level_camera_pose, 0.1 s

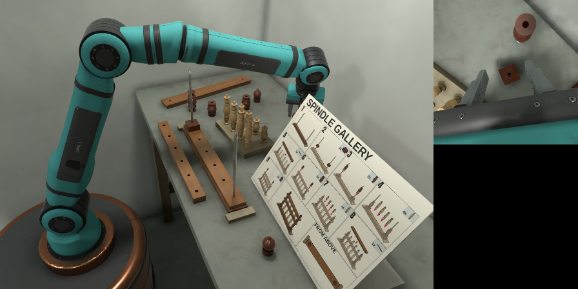R 283 631 976, 7 94 34, 97 1 -24, 63. Camera 718, 0 61 79, 100 0 0
R571658494507594534597501476063

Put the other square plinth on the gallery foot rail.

R569665489509593535597500475063
